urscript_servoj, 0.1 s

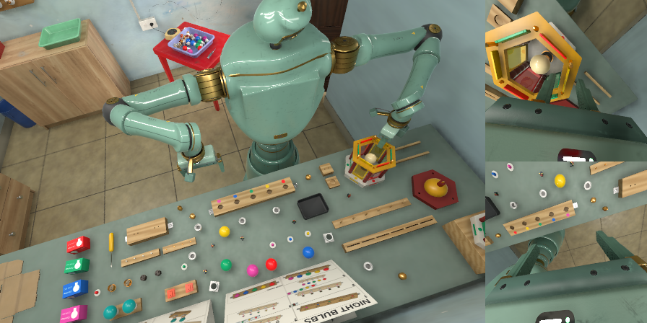R joints 132 76 -110 132 -113 117 -165, 337 -320 309, -1 0 -100, 0 -100 0, 110. L joints 102 95 -110 136 108 -96 -74, 294 387 161, 0 0 -100, -57 82 0, 40. Torso joints 334. Base. Camera 767 -185 1042, -51 0 -86, 19 98 -11
servoj([2.3043, 1.3336, -1.9170, 2.3041, -1.9789, 2.0484, -2.8722]) # right
rq_move(0) # right
servoj([1.7872, 1.6630, -1.9192, 2.3775, 1.8831, -1.6751, -1.2953]) # left
rq_move(163) # left
set_torso([0.334])
set_base([0.000, 0.000, 0.0000])

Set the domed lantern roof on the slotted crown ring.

servoj([2.3037, 1.3329, -1.9172, 2.3034, -1.9787, 2.0475, -2.8719]) # right
servoj([1.8228, 1.6745, -1.8226, 2.3739, 2.0316, -1.7992, -1.2373]) # left
